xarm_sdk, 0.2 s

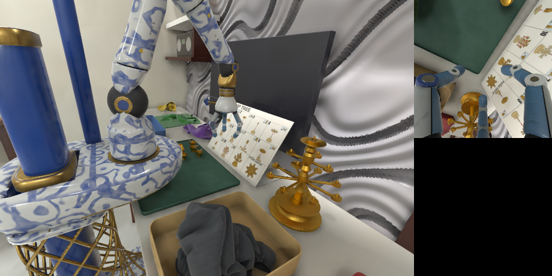R 413 -4 984, 2 -2 -100, 100 -1 2, 75, tips 0 -45 146, 39 23 146, -40 23 146. Base. Camera -2 -592 1255, 45 80 -39, 88 -48 4
arm.set_servo_cartesian([412.7, -4.1, 984.4, 178.8, 0.9, 89.2])
arm.set_gripper_position(450)
arm.move_thumb(0.0, -45.5, 146.1)
arm.move_index(39.4, 22.9, 146.5)
arm.move_middle(-39.6, 23.0, 146.3)
base.move(0.0, 0.0, 0.0)

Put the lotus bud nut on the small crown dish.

arm.set_servo_cartesian([394.1, 51.2, 958.7, 179.0, 0.4, 85.5])
arm.set_gripper_position(456)
arm.move_thumb(0.0, -45.6, 146.1)
arm.move_middle(-39.7, 23.1, 146.3)
